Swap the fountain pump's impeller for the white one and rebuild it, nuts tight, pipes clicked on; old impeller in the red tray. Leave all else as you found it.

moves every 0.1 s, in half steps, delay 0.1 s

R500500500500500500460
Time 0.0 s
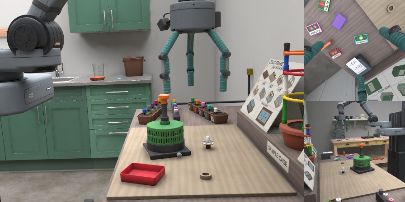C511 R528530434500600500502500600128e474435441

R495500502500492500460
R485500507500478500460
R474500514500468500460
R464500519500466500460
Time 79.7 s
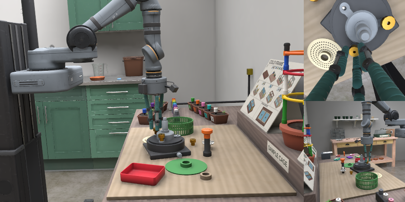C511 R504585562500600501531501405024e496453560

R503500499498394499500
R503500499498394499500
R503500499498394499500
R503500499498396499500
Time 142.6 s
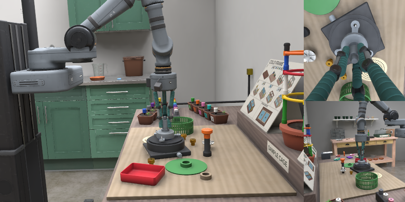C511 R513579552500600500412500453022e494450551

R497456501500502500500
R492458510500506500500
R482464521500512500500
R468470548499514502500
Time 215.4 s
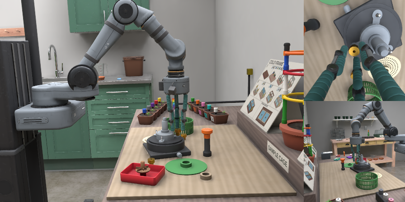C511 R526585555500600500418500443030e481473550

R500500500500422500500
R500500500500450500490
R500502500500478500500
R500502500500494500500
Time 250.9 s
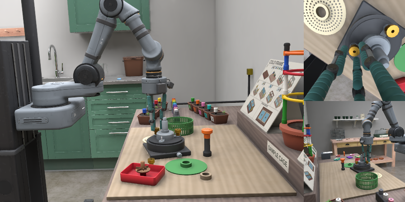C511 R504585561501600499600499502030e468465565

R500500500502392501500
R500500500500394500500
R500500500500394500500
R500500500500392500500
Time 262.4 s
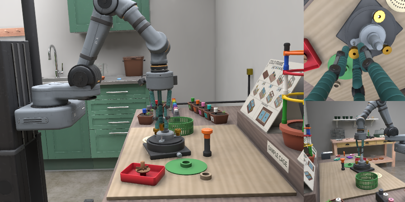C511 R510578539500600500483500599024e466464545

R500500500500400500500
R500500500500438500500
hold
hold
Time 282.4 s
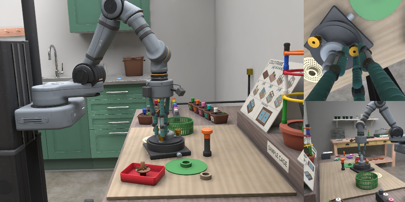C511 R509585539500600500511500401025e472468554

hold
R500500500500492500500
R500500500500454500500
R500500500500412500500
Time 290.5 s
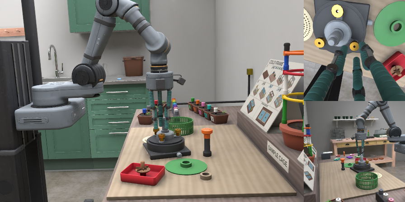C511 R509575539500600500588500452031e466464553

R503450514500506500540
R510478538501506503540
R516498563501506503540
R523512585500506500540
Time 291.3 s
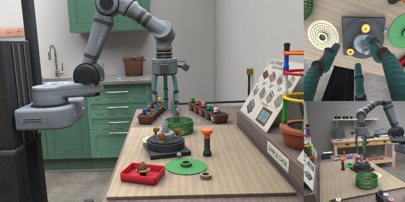C511 R516567563500600500583500444071e465464566

R526530605501506498500
R526532605501506498500
R529534604501504498500
R528536601501504498500
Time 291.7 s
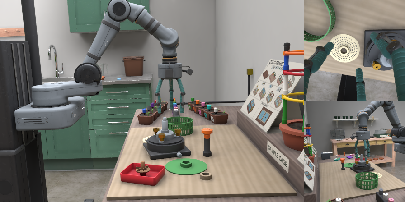C511 R522574586500600499581500441092e473469579

R528536601501506498500
R526538599503506499500
R526540594503504499500
R521538573
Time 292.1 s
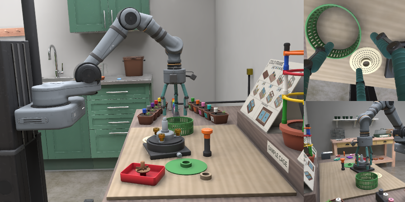C511 R528582609499600499578500438092e481478593

R514532550
R509518522
hold
R501500498
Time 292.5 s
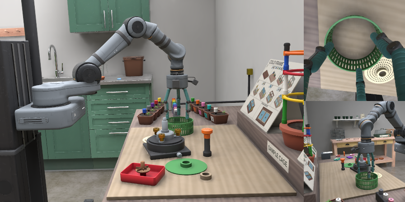C511 R531589620499600499578500437092e485485601

hold
R501502498
R501516498500502500500
R501532496
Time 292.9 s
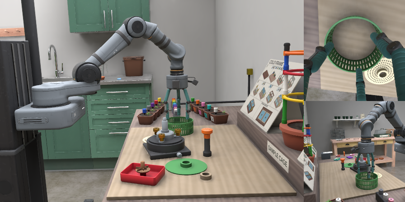C511 R531589620500600500578500437092e485485601

R501538498501502498500
R500536500501502498518
R499522502
R500508500
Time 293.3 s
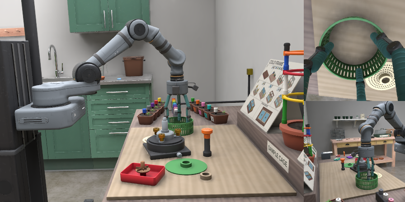C511 R531597620500600500576500436092e487488602

hold
R500500500
hold
hold
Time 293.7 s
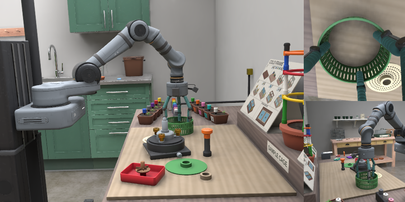C511 R531598620501600500576500436109e487488602

hold
hold
R499478496
R498454489
R491434467
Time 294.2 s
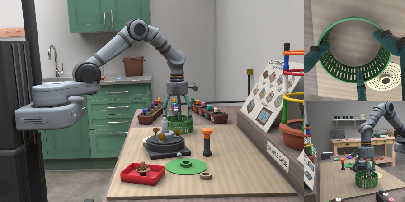C511 R531595619501600500577500436109e487487602

R484426443
R482424426
R478426418
R476430413
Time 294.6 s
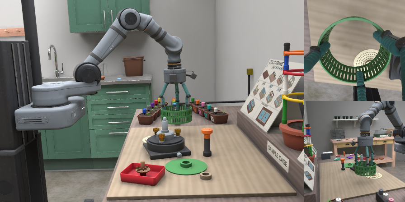C511 R528579607501600501577499436109e479476593

R477436411
R476440406
R475444404
R474448401
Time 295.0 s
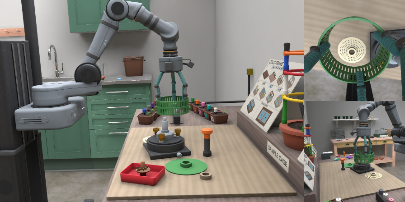C511 R523565588502600501577499436109e470467580

R474452400
R472460399
R475470398
R476490406
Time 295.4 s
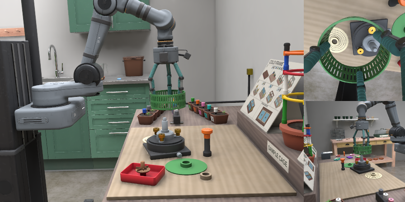C511 R517555566501600501577499436109e461463569

R480510425
R487532453
R495548477
R500556494
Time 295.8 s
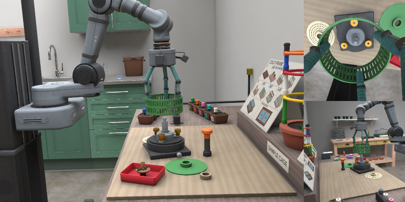C511 R513559552501600501577500436109e459462562

R500558500
R500552500
R500544500
R500526500
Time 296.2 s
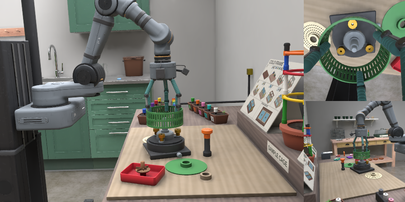C511 R513571552500600500577500436109e465464561

hold
hold
hold
hold
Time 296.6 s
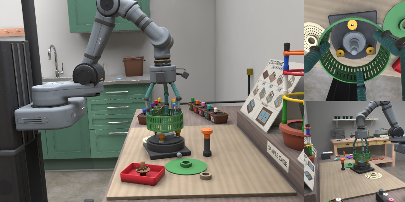C511 R513573552501600500576500436109e466464561

R500512500
R500524500
R500530500
R500532500
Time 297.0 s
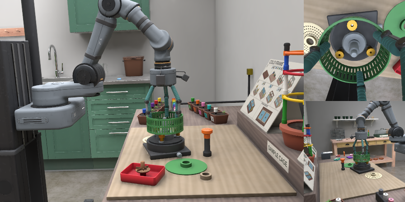C511 R513577552501600500577500436109e468465561

R498532499
R500530500
R500530500
R500526500
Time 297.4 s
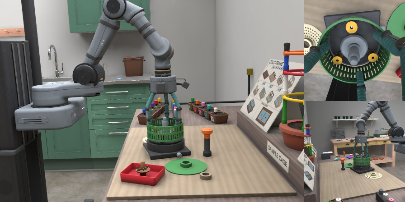C511 R513584552500600500577500436109e472467560

R500514500
hold
hold
R500502500500500500490
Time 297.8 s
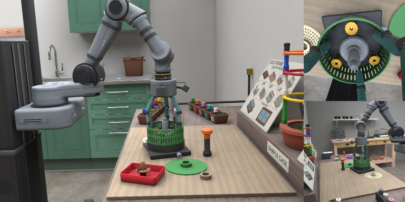C511 R513586552501600500576500436109e474468560

R500502500500500500490
R500502500500500500490
R500500500500500500493
hold
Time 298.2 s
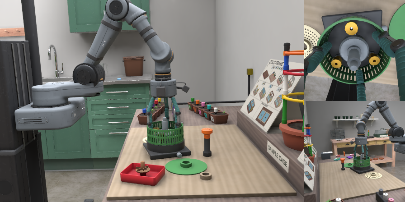C511 R513586552501600500576500436099e475469560

hold
R500488500
R500466500
R500442500
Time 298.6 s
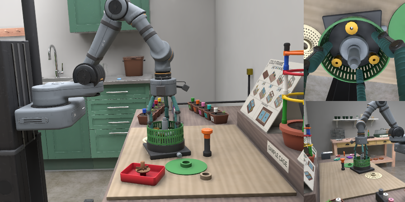C511 R513584552501600500576500436098e474468560

R500424500
R499422502499502502460
R497434508499502502460
R496454524500502500460
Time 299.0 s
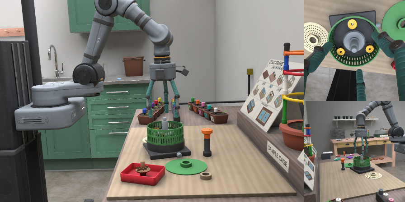C511 R513569552501600500576499435096e465464561

R490472545500502500461
R486492569499504502500
R481512589
R479532594500502500500
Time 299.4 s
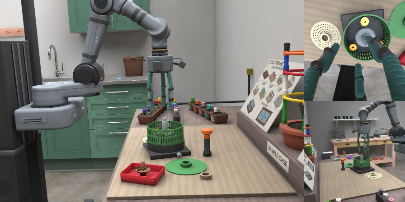C511 R511564563501600499574499433064e459462567

R480548593500502500500
R481562582502504501500
R486576569
R489586555500502500500
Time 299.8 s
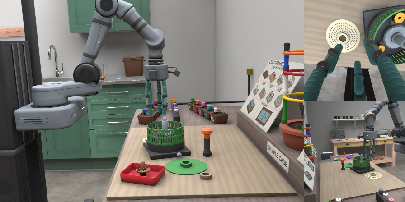C511 R507576583500600499573500432054e461463578

R492594542500504500500
R495588526
R498570512
R499546502
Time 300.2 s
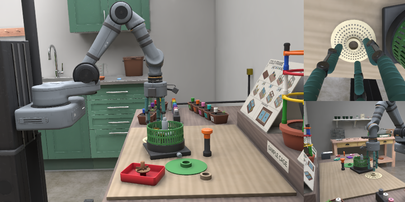C511 R505595591499600499572500431054e473471586

R500520500
hold
R500498500
hold
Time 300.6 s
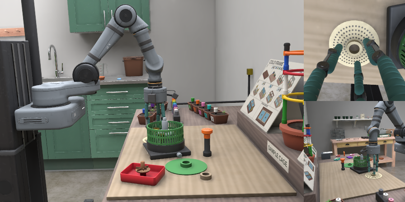C511 R505599591500600499572500430054e477474587

hold
R500518500
R498536499500500500480
R498528499
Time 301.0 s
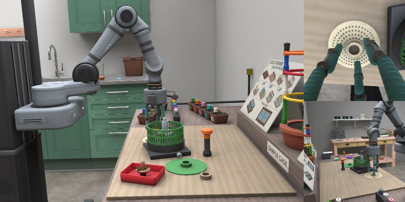C511 R505602591500600500572500430054e478474587

R500510500
hold
hold
R500500500
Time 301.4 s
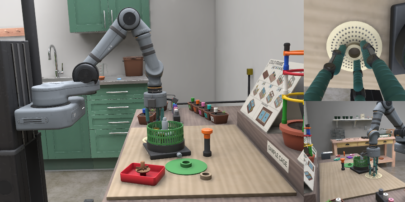C511 R505604591500600500572500431038e480477588

hold
R500500500501500498496
hold
R500500500500500500500
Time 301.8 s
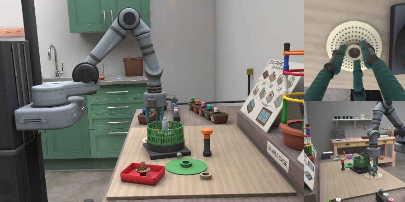C511 R505604591501600500572499431037e480477588

hold
hold
R500474500
R500444500
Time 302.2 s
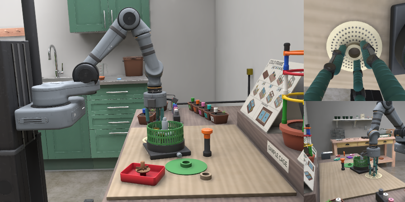C511 R504604591500600500572500430037e480477588

R497416501
R498398499
R501394492
R506400479e443468465
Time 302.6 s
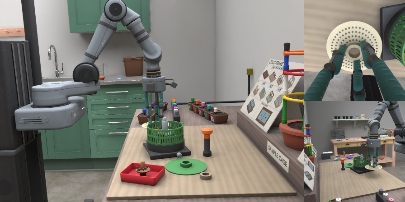C511 R504584591501600500572499431037e467467585

R510412455
R517424430
R520440409
R522456397
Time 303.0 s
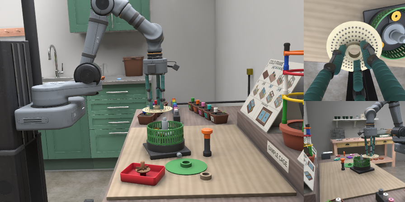C511 R507566579501600500572499431037e456462576

R524476392
R525494394
R520514416
R514528443
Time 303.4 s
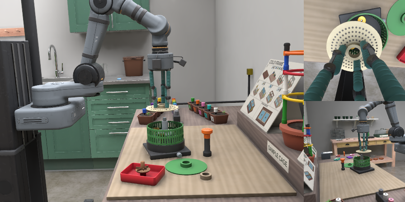C511 R512562557500600500572500430037e459462565

R507538475
R502540494
R500526500
hold
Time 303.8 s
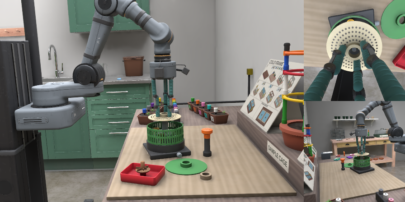C511 R513570552500600500572500431037e464463561

hold
hold
R499500502
R501502503
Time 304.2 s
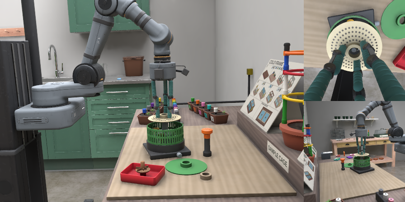C511 R513570551501600500572499430037e465464561

R501504503
R502508501
R500510500
R500510500
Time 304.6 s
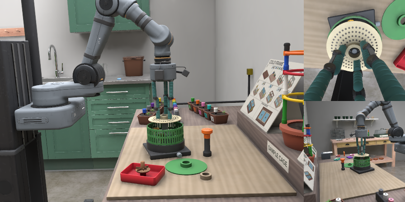C511 R513571552500600500572500430037e465464561

R500510500
R500512500
R500512500
R500510500
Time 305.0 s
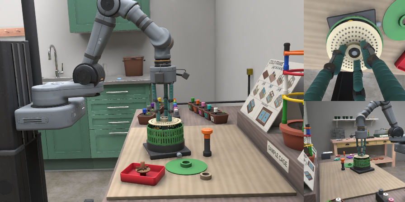C511 R513574552500600500572499431037e467464561

R500510500
R500512500
R500512500
R500510500
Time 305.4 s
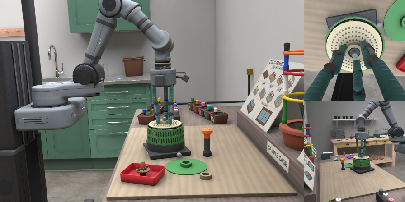C511 R513576552500600500572499431037e468465561

R500510500
R500512500
R500512500
R500510500
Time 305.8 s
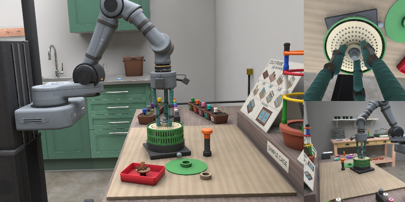C511 R513579552500600500572499430037e470466561

R500510500
R500510500
R500512500
R500508500
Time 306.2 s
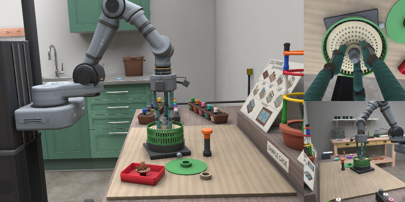C511 R513581552500600500572499430037e471467560

hold
hold
R500502500500500500515
hold
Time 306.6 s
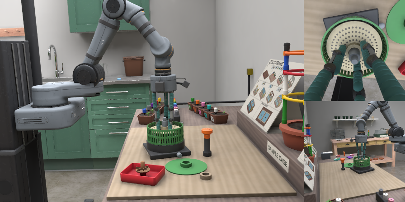C511 R513582552500600500572499431037e472467560

hold
hold
hold
hold
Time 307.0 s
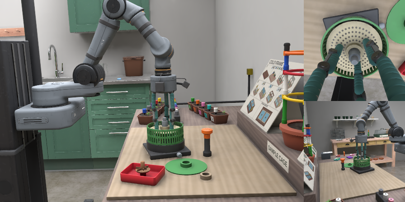C511 R513582552500600500572499431052e472467560

R500492500
R500474500
R500454500
R498438499
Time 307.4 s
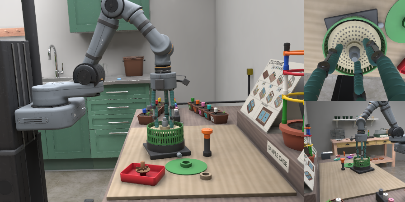C511 R513578552500600500572499431052e470466560

R501434496
R505450487502502501500
R512472472502506501500
R521492448499506502500
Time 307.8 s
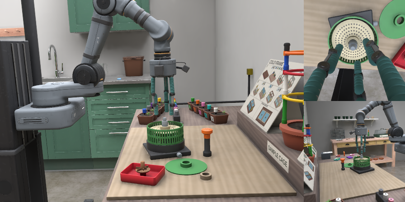C511 R514566550501600500571499430052e463463561

R527508429499506502500
R531524418500506500500
R533536414501508498500
R533544414501508498500
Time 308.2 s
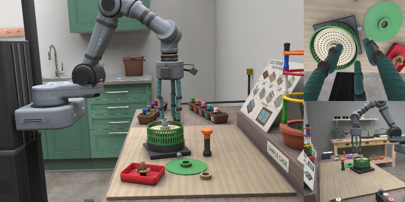C511 R520569534500600500568500426052e470466552

R533552420500506500500
R531562426498506499500
R527570435499506497503
R521578446499506497500
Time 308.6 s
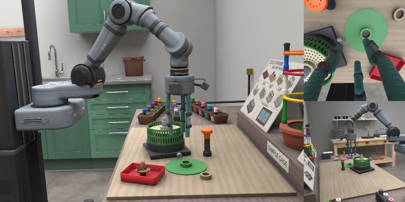C511 R526581518499600500564501423052e481474539

R514580460499506497500
R508568477
R505548491
R503522499
